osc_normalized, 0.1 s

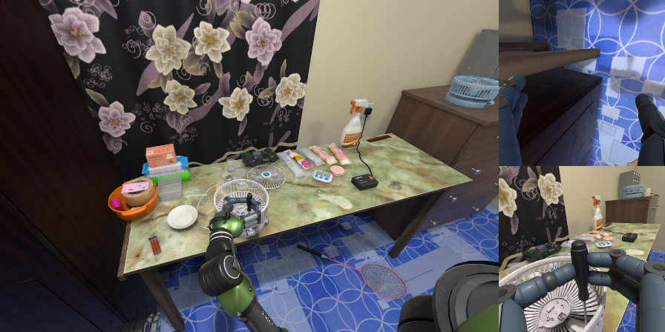R 547 -162 879, 62 -78 -1, -78 -62 0, 10, tips 0 -14 128, 12 13 130, -12 13 130. L 412 217 439, 50 -1 -86, -86 2 -50, 126, tips 0 75 145, 12 -74 147, -12 -74 147. Camera 114 -25 1355, 76 -23 -60, -29 -96 0

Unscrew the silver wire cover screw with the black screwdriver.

[0.005, 0.007, 0.000, -0.001, 0.002, 0.131, 1.00, 0.000, 0.000, 0.000, 0.000, 0.000, 0.000, 0.000, 0.000, 0.000, 0.000, 0.000, 0.000, 0.000, 0.000, 0.000, -1.00, 0.000, 0.000, 0.000, 0.000, 0.000, 0.000, 0.000, 0.000, 0.000]
